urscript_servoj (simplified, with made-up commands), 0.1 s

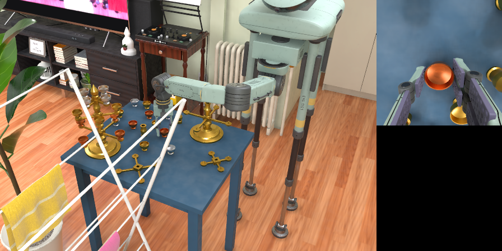R joints -2 105 95 107 76 81 -134, 526 -380 32, 0 0 -100, 51 -86 0, 40. Torso joints 616. Base. Camera 1770 405 1044, -73 -39 -56, -47 88 0
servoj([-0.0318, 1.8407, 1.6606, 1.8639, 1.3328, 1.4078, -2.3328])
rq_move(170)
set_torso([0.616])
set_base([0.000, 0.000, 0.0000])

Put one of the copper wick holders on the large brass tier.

rq_move(190)
